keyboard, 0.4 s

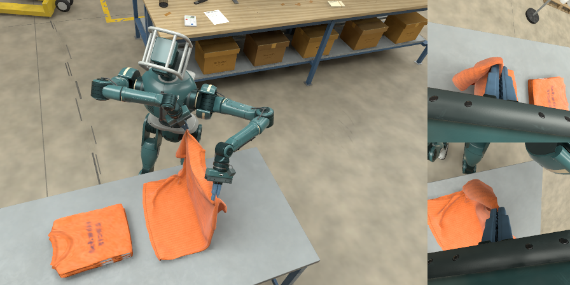R -28 1212 1112, 35 92 17, 85 -39 36, 2. L 117 1246 746, -13 71 -70, -96 -27 -9, 3. Base. Camera 2407, 7 76 64, 100 -9 0

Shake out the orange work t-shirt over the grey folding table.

R> d33 f28 w13 i4 j3 x1 L> d31 f27 w11 i1 l4 x2
